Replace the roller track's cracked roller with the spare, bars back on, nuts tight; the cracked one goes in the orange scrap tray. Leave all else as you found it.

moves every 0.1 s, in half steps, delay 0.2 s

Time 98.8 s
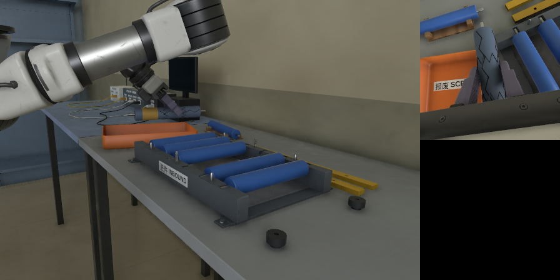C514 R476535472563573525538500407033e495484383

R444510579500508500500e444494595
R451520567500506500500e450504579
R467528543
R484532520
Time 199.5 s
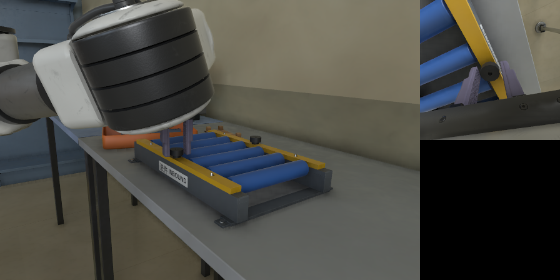C514 R483545400500600500413500450034e488501311

R500500498498388500500e496486500
R500500500500388500500e500500502
R500500500500388500500e500500502
R500500500500386502500e500500500
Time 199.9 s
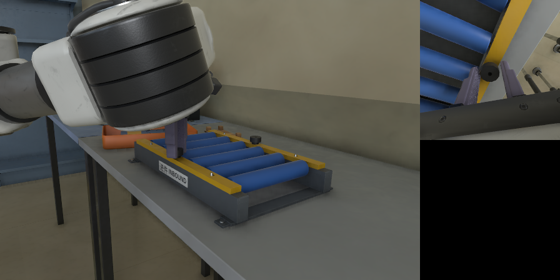C514 R483545400500600500477500403034e488500311

R500500500500388502500e500502498
R500500500500388500500e498496500
R500500500500388500500e502508500
R500500500500388500500
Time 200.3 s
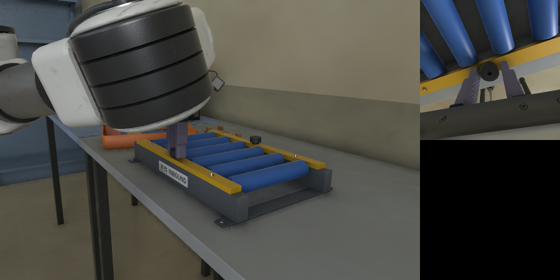C514 R483545400500600500556500417034e488501311

R500500502500394502488e511536507
R500500500500432500500
R500500500500472500500
R500500500
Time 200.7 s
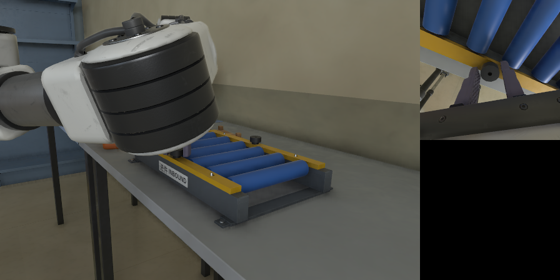C514 R483545400500600500598500479034e489505311

hold
hold
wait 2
R500500500500546500500
R500500500500592500500e492470497
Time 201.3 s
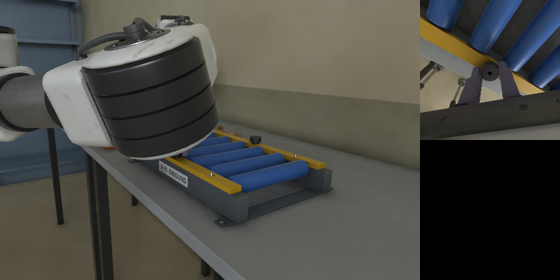C514 R483545400500600500599500485027e489506312

R500500500500610498500e487454491
R500500500500612498500
R500500500500612498500e484452494
R500500500500612498500
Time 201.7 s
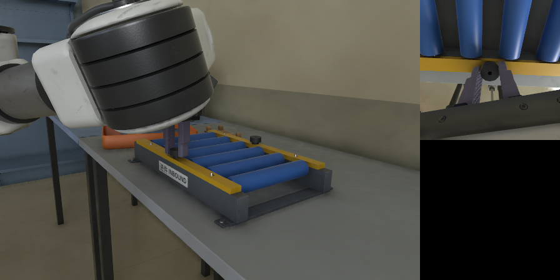C514 R483545400500600500571500430027e488501311

R502500500500612498500e482450496
R502500500500612498500e480446498
R502500498500612498500
R502500498500612498500e492480501
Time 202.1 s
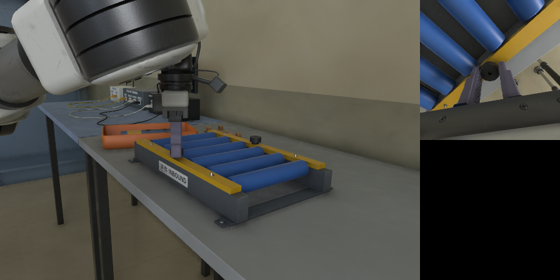C514 R483545400499600500497500400027e484492309

R502500498500614498500e498494502
R502500498500614498500e502506502
R500500498500612498500e498498500
R500500498500612498500e498500498
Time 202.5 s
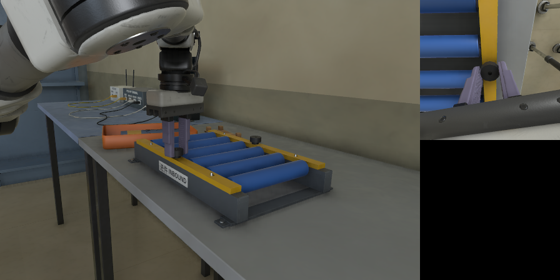C514 R483545400499600500425500434027e482486309

R500500498498612498500e498492502
R500500498498612498500e502502502
R500500498498612498500e500496502
R500500498498612498500e502500502
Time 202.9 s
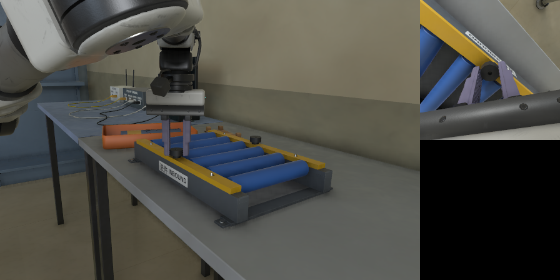C514 R483545400499600500400499510027e482486309

R500500498498612498500e498492502
R500500498498612498500e500498502
R500500498498614498500e498492502
R500500498498614498500e502498502
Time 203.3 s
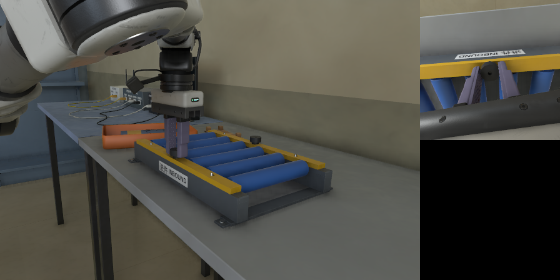C514 R483546400499600501439499579027e482486309

R500500498498612498500e500494504
R500500498498612498500e502500504
R500500500498612500500e500492504
R500500500498612500500e502496500
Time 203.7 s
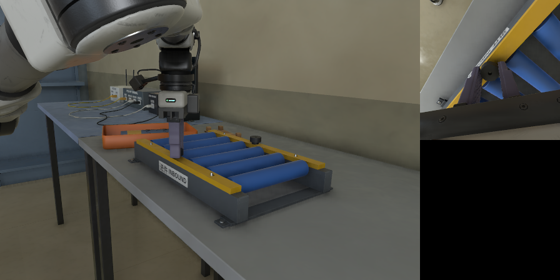C514 R483546400500600501517499599027e482486309

R500500500500612500500
R500500500500606500510
R500500500500568500507
R500500500500522500500
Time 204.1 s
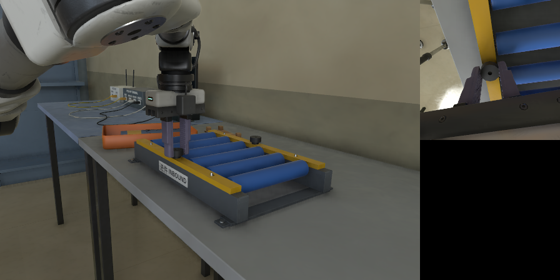C514 R483546400500600500583500555027e481484309

R500500500498466500500
R500500500498422500500
R500500500500400500500
R500500500500398502500e518546498
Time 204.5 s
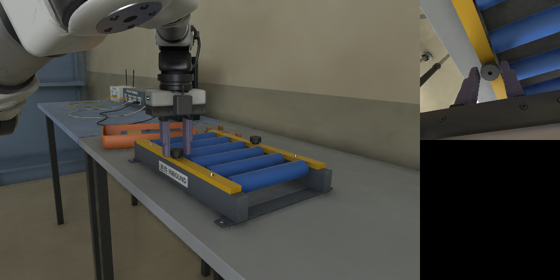C514 R483546400500600500585500553034e481482310

R500500500500398502500
R500500500500398500500
R500502500500398500500e514540505
R500500500498398500500
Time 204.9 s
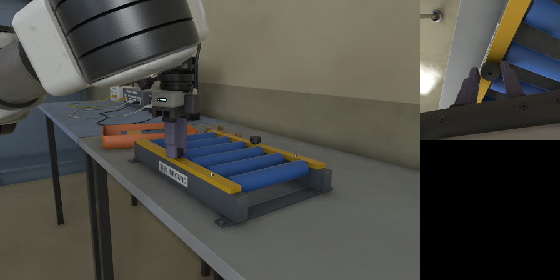C514 R483545400500600500526500597034e485492309

R500500500498398500500
R500500500500398502500e505516507
R500500500500400502500e500500502
R500500500500400500500e502506502
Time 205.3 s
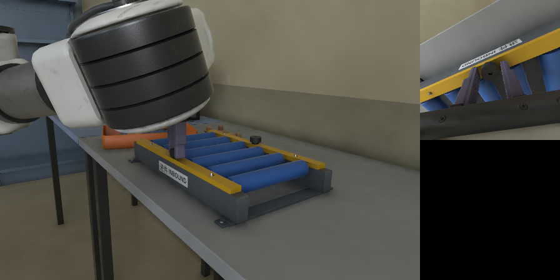C514 R483546400500600500453500588034e488501311

R500500500500398500500e498494500
R500500500500404500481e498494500
R500500500500438500500
R500502500500474500500
